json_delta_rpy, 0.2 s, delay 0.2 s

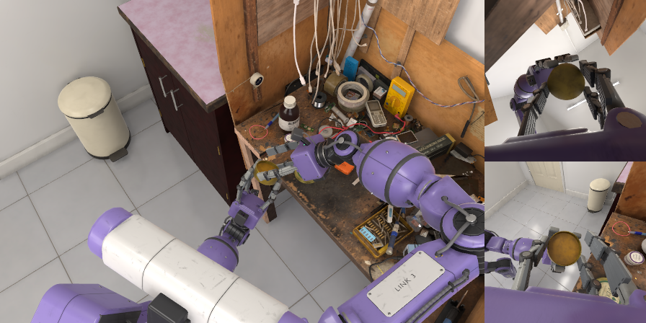R 640 -72 114, 9 77 -63, 89 -34 -29, 67. L 629 -56 74, 30 -34 89, 40 90 20, 66. Camera 14 -158 1107, 53 14 -83, 16 -98 -6

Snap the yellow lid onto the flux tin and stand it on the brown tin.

{"right": {"grip": 0.72}, "left": {"grip": 0.35}}
